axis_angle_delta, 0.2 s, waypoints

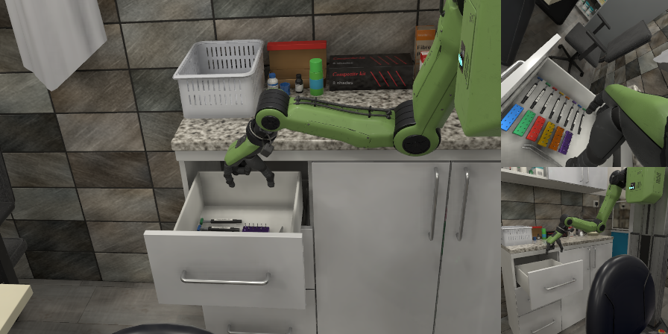R 505 -320 223, -18 -22 -96, 97 -19 -14, 55, tips 16 1 124, 15 98 125, 6 43 74, -10 40 66. Camera 289 802 943, 16 -84 -51, -99 -14 -8

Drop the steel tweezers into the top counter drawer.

position: 0.1 1.3 3.0; rotation: 0.34 -0.74 0.58 0.9; gripper: 6.2; thumb: 0.0 -0.6 0.1; index: 0.0 0.2 0.0; middle: 0.0 0.0 0.0; ring: 0.0 0.0 0.0
